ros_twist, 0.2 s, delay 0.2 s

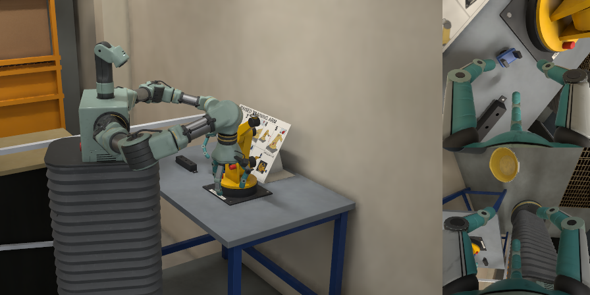R 402 -493 339, 0 9 -100, -100 8 0, 79, tips 0 -48 146, 41 23 146, -41 24 146. L 515 402 108, 8 -45 -89, 16 -88 45, 80, tips 0 48 147, 42 -24 146, -42 -24 147. Base. Camera 118 -2131 1059, 15 93 -34, 99 -16 1

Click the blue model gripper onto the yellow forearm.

right_twist: {linear: {x: -0.001, y: 0.004, z: 0.003}, angular: {x: 0.00, y: 0.00, z: 0.00}}
right_gripper: {position: 0.079}
right_thumb: {thumb_x: 0.000, thumb_y: 0.000, thumb_z: 0.000}
right_index: {index_x: 0.000, index_y: 0.000, index_z: 0.000}
right_middle: {middle_x: 0.000, middle_y: 0.000, middle_z: 0.000}
left_twist: {linear: {x: 0.000, y: 0.002, z: -0.001}, angular: {x: 0.00, y: 0.00, z: 0.00}}
left_gripper: {position: 0.080}
left_thumb: {thumb_x: 0.000, thumb_y: 0.000, thumb_z: 0.000}
left_index: {index_x: 0.000, index_y: 0.000, index_z: 0.000}
left_middle: {middle_x: 0.000, middle_y: 0.000, middle_z: 0.000}
cmd_vel: {linear: {x: 0.002, y: -0.003}, angular: {z: -0.03}}
